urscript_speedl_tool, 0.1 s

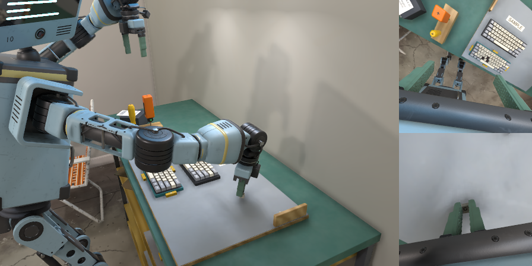R 105 610 821, -15 99 5, 35 1 94, 14. L -263 200 1197, 0 100 0, 66 0 -75, 110. Base. Camera 1516, -2 43 90, 100 5 0

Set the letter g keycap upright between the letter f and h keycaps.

speedl(in_tool([0.221, 0.013, -0.042, -0.20, 0.00, 1.31]), a=5) # right
rq_move(232) # right
speedl(in_tool([0.000, 0.000, 0.000, 0.00, 0.00, 0.00]), a=5) # left
rq_move(0) # left
set_base([0.000, 0.000, 0.00])
